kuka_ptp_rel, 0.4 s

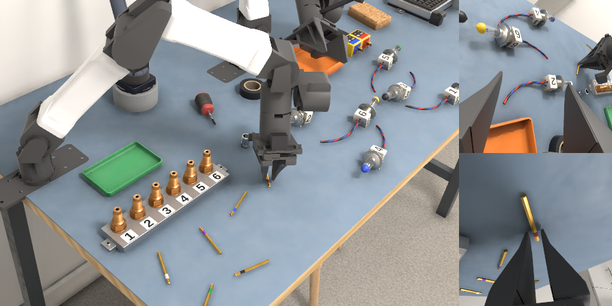R joints 47 41 72 66 110 88, 381 13 17, 27 -22 -94, 66 75 2, 15. L joints -64 -7 148 63 28 99, 279 358 106, 71 -56 -42, -31 -79 53, 75. Camera 871 -718 819, -48 59 -65, 74 67 7

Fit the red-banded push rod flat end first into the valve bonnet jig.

R: PTP_REL {A1 -1.33, A2 0.00, A3 -0.28, A4 0.69, A5 -6.19, A6 -2.42}
R: GRIP(26.7)
